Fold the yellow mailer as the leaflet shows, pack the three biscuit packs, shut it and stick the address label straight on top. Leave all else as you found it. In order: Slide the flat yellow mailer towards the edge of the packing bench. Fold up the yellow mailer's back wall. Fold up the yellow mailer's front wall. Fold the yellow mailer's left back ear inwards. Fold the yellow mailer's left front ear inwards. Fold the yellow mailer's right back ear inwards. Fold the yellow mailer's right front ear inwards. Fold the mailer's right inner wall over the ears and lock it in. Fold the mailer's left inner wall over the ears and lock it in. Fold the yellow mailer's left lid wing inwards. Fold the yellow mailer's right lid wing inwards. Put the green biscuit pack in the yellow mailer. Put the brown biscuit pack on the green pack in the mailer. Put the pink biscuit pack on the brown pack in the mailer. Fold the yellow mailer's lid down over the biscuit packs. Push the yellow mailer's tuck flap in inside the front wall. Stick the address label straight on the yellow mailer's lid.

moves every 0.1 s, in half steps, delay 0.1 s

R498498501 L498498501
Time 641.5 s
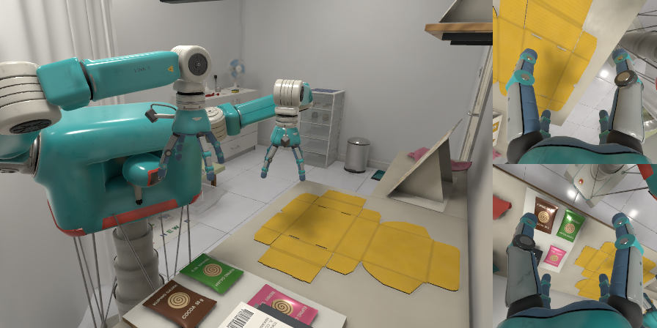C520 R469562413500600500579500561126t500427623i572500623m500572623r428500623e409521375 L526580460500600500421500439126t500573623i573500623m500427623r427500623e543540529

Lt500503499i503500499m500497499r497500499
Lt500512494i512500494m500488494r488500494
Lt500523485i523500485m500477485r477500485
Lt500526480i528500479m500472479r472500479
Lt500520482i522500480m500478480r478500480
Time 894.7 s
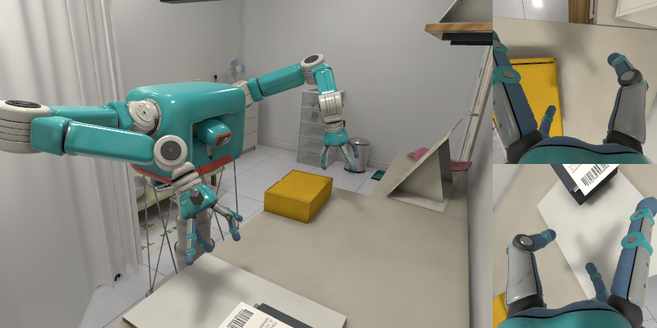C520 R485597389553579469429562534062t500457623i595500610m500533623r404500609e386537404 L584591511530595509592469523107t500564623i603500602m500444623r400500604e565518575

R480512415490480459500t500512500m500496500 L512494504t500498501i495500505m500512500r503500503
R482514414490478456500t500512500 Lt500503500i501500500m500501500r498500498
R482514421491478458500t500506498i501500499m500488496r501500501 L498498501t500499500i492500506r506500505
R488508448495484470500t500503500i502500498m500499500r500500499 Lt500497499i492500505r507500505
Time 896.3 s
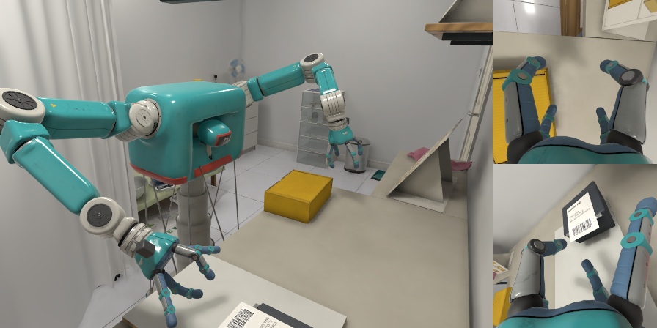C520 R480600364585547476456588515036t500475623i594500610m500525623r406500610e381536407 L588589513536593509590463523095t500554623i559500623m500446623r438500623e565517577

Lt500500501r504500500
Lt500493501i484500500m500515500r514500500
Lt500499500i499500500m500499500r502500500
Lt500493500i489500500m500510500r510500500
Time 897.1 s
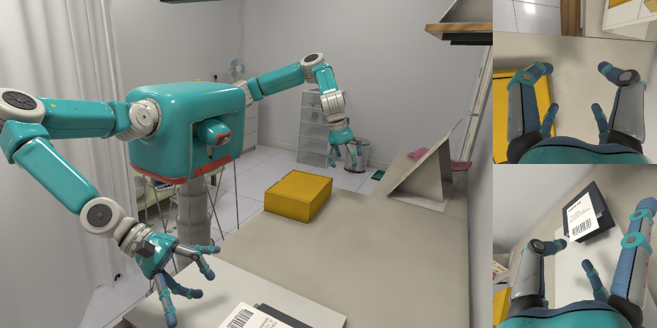C520 R480600364585547477455588515036t500475623i594500610m500524623r406500610e381535407 L588589513536593509590463523090t500552624i551500624m500449624r448500624e565516576

R531540475493500486500t500507498i501500499m500490496r499500499
R532532472492500484500t500515493i499500501m500480489r501500501
R529524479495500489500t500499501i503500497m500503501r497500497 L500496500
R528514481497500495500i503500497r497500497
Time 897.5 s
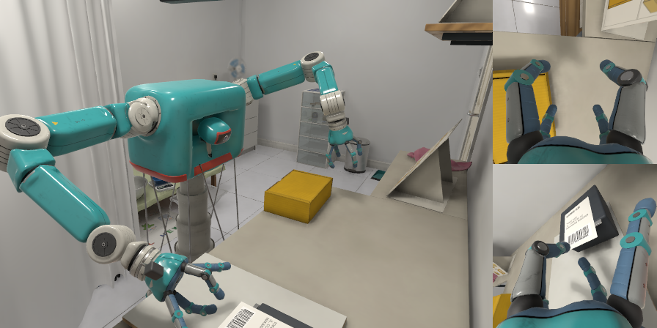C520 R486607359590537475465593510015t500484620i593500611m500513619r407500611e384550403 L588589513536593509590463523095t500554624i554500623m500446624r446500624e566516576

R527506482
R524506482i503500497r498500498
R514502488
R505498497r498500498
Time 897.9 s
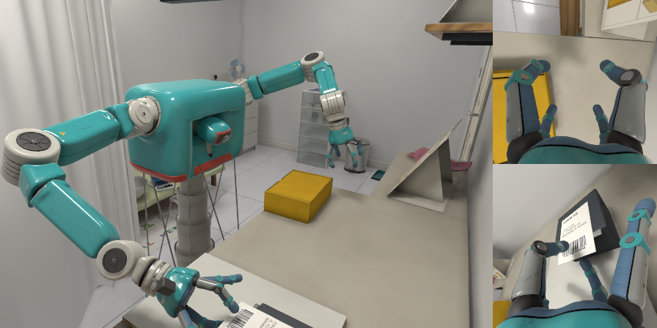C520 R492610355591534475467594509028t500479623i593500611m500520623r407500611e390555401 L588589513536593509590463523095t500554624i554500623m500446624r446500624e565516576

hold
Rr498500498
Rt500504500i503500497m500497500r496500496
Rt500505500m500496500r496500496
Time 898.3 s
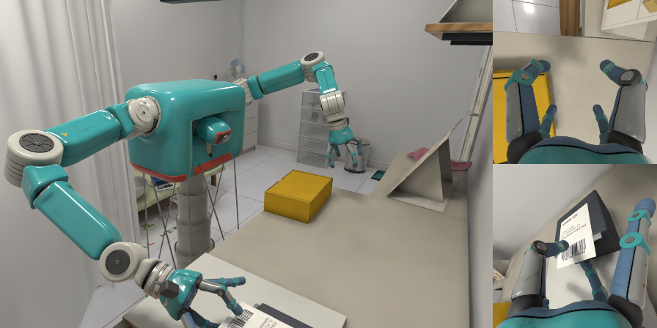C520 R493610355591534475467594509029t500478623i593500611m500521623r408500612e391555401 L588589513536593509590463523095t500554624i554500623m500446624r446500624e565516576

Rt500505500m500495500
Rt500505500m500495500
Rt500505500i503500497m500495500
Rt500505500m500495500
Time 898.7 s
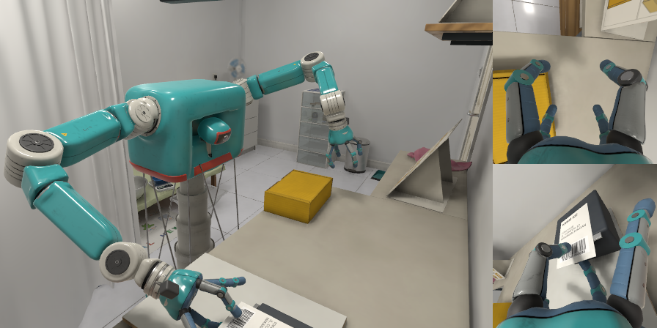C520 R493610355591534475467594509019t500484623i593500611m500517623r408500612e391555401 L588589513536593509590463523095t500554624i554500623m500446624r446500624e565516576

Rt500505500m500495500
Rt500505500m500495500
Rt500505500m500495500
Rt500505500m500495500
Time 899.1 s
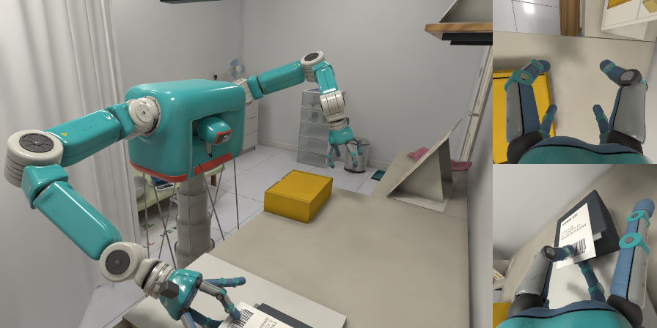C520 R493610355591534475467594509008t500490623i593500612m500512623r408500612e391555401 L588589513536593509590463523095t500554624i554500623m500446624r446500624e565516576

Rt500505500m500494500
Rt500504500m500494500
Rt500502498m500497498
Rt500505496i502500498m500492494r497500498
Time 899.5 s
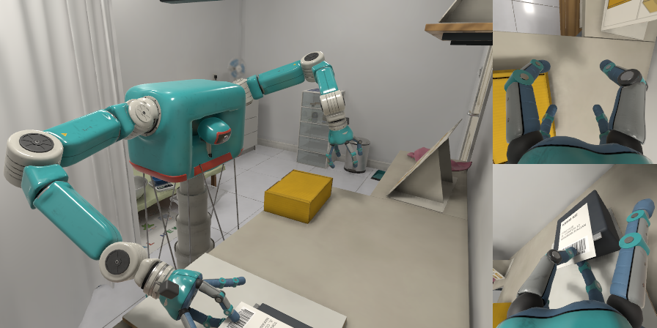C520 R493610355591534475467594509000t500495624i593500612m500507624r408500612e391555401 L588589513536593509590463523095t500554624i554500623m500446624r446500624e565516576

Rt500509494i499500501m500488491r501500500
Ri496500503m500488492r504500503
Rt500509495i495500504r505500504
R497496502i495500503r505500504
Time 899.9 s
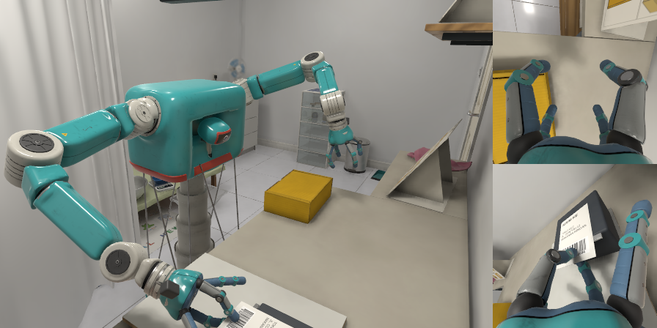C520 R493610355591534475467594509000t500496623i591500613m500506622r409500613e391555401 L589589513536593509590463523095t500554624i554500623m500446624r446500624e565516576

R493486504501500502500i495500503r506500504
R489472509503500505500
R493460522505500511500i494500503r504500503
R502454532506500513500i494500503r505500503
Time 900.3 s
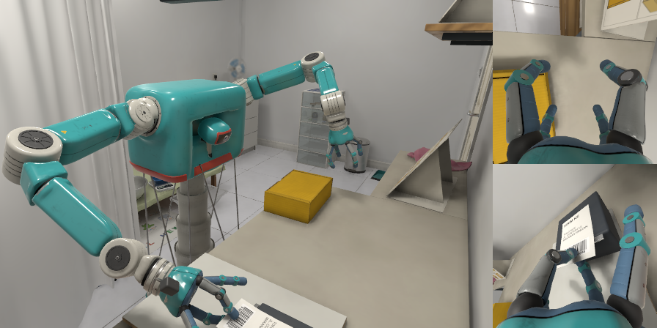C520 R493608355590536475465593510000t500496623i585500617m500505622r415500617e390552401 L589589512536593509590463523095t500554624i554500623m500446624r446500624e565516576

R511462531506500513500
R511472524506498513500i494500503m500489494r501500500
R510474522505500511500r501500500
R510474522504500509500r502500501
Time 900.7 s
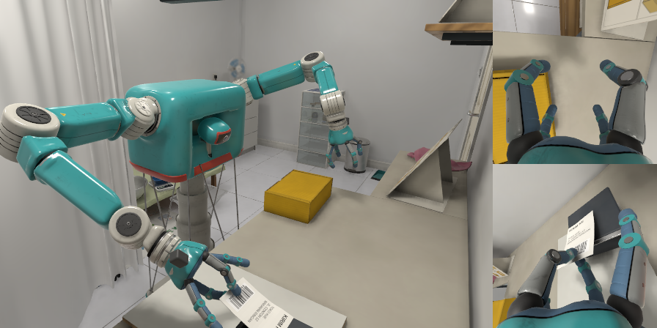C520 R494601361586546477456589514000t500496623i579500620m500505622r420500620e391540401 L588589513536593509590462523095t500554624i554500623m500446624r446500624e565516576

R509478525505500508500
R514476529505500508500r504500502
R518478534505500511500
R520476537505498511500
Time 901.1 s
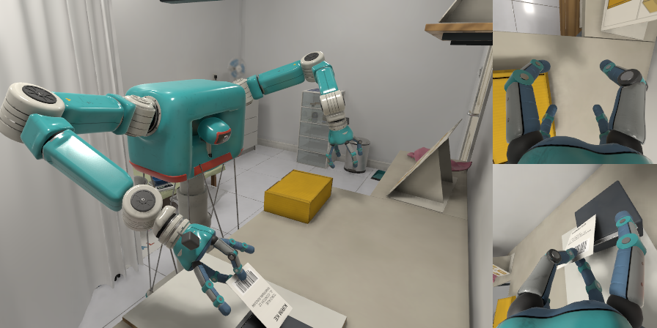C520 R497596366583552479451585517000t500496623i576500622m500505622r421500621e394531402 L588589513537593509590462523095t500554624i554500623m500446624r446500624e565516576

R521476543504500509500
R531478568503500508500
R540482591503498508500
R547480601503498508500
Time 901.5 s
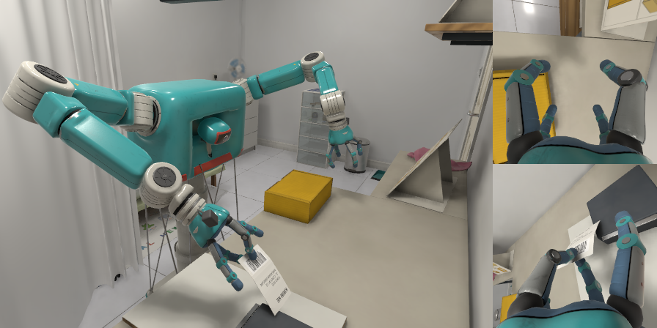C520 R502592377579558481445581519000t500496623i576500622m500505622r423500622e400522402 L588589513536593509590462523095t500554624i554500623m500446624r446500624e565516576

R548480602504498507500
R546482603503498505500
R548482602502498506500
R548482602502498506500
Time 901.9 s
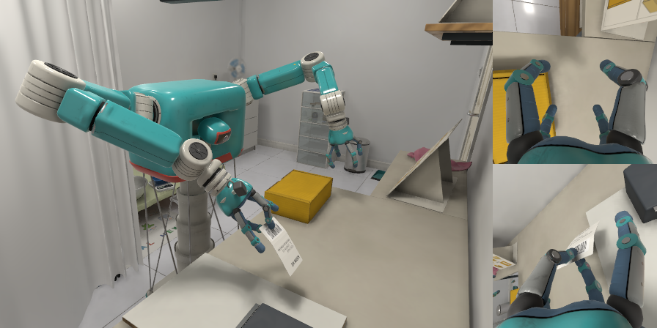C520 R512588399576563483440578520000t500496623i576500622m500505622r423500622e407521401 L588589513536593509590463523095t500554624i554500623m500446624r446500624e565516576

R549480604503498505500e578484502
R547482601504498507500e585480509
R547480601503498508500e591480514
R547480601502498506500e594480522
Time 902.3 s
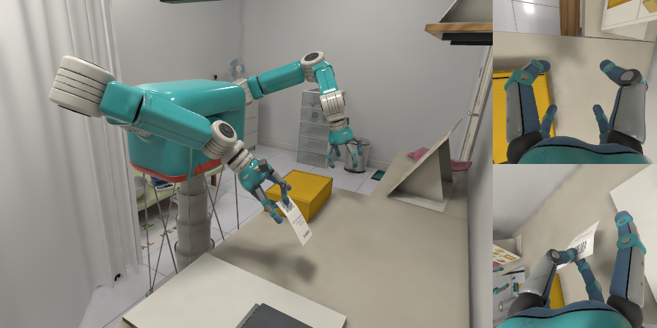C520 R523585421573566485437574521000t500496623i576500622m500505622r423500622e423519402 L588589513537593509590462523095t500554624i554500623m500446624r446500624e565516576

R545482602503498505500e594478529
R545486605e598484536
R542490604501500502500e597490542
R540494605e598498551
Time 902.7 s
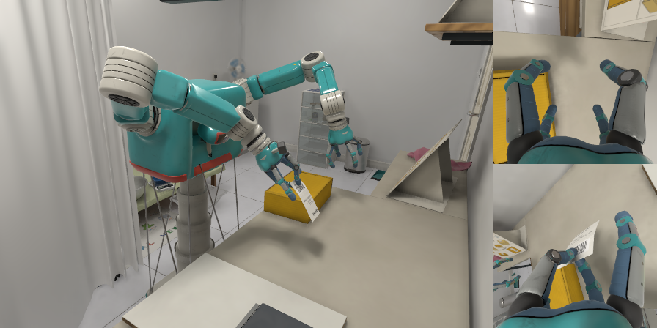C520 R533582443571570487433571521000t500496623i576500622m500505622r423500622e444514408 L588589513537593509590462523095t500554624i554500623m500446624r446500624e565516576

R539496606e592498557
R537496607e589500563
R537496607e585500571
R537496607e579502577
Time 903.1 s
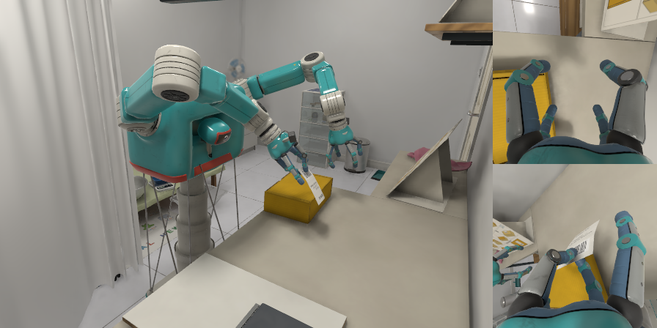C520 R542582465570570487433571522000t500496623i576500622m500505622r423500622e464514420 L589589513536593509590463523095t500554624i554500623m500446624r446500624e565516576

R536498606e572506580
R533498601e563508581
R524502594e552510576
R512508583500498500500e541512566
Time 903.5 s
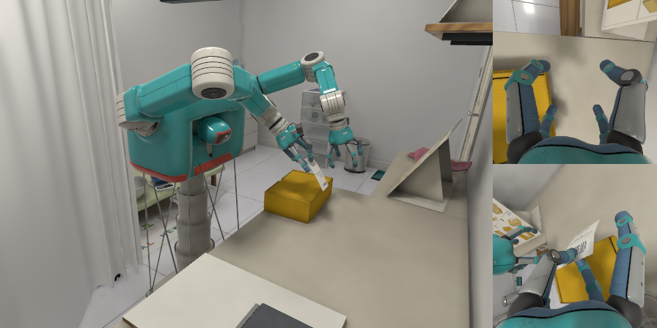C520 R550582488570570487433571522000t500496623i576500622m500505622r423500622e480514437 L589589513536593509590463523095t500554624i554500623m500446624r446500624e565516576

R501512567e530512552
R497506535
hold
hold
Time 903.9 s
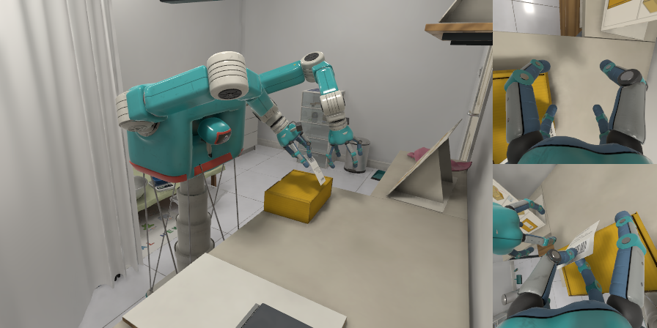C520 R551584502570570488433571521000t500496623i576500622m500505622r423500622e486516448 L589589513536593509590463523095t500554624i554500623m500446624r446500624e565516576

hold
hold
R489516505 L498498501
R481532510 L498500501
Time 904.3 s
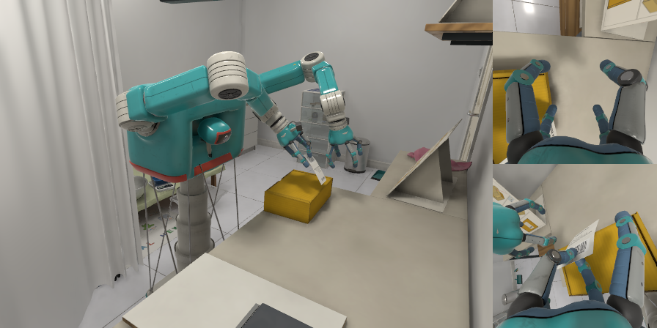C520 R551584502570570488433571521000t500496623i576500622m500505622r423500622e486516448 L589589513536593509590463523095t500554624i554500623m500446624r446500624e565516576

R477540515 L498502501
R478536514 L498502501
R477536513 L498502501
R477534513e511518517
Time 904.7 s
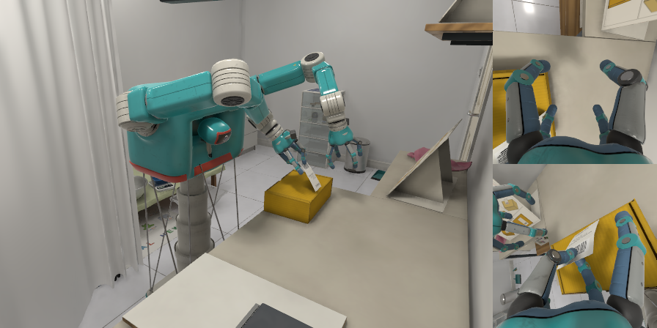C520 R547592504570570488433571521000t500496623i576500622m500505622r423500622e488521449 L589590513536593509590463523095t500554624i554500623m500446624r446500624e566516576

R478532514 L500500500
R480528513 L501500502
R479530512 L498502501
R482526509 L498502501
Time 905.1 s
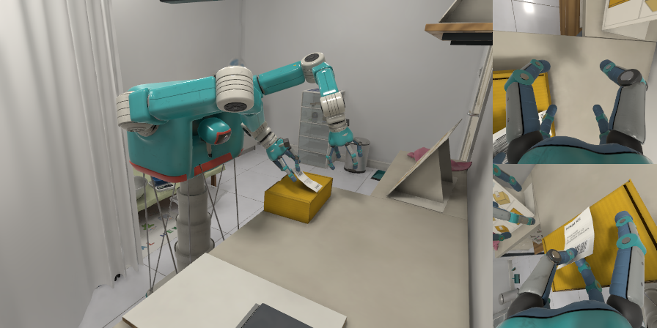C520 R542600507570570488433571521000t500496623i576500622m500505622r423500622e491525452 L589591513536593509590463523095t500554624i554500623m500446624r446500624e566517576

R485524510 L498502501
R487520509 L494502499
R492512505 L470508486
L440516475
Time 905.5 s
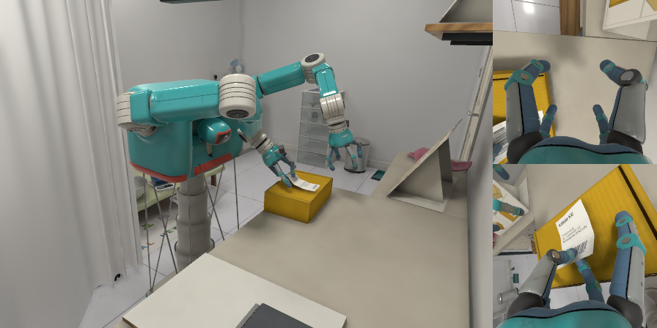C520 R539605508570570488433571521000t500496623i576500622m500505622r423500622e492530454 L589592513537593509590462523095t500554624i554500623m500446624r446500624e566517576

L427520469
L429520468
L433520470
L440520475
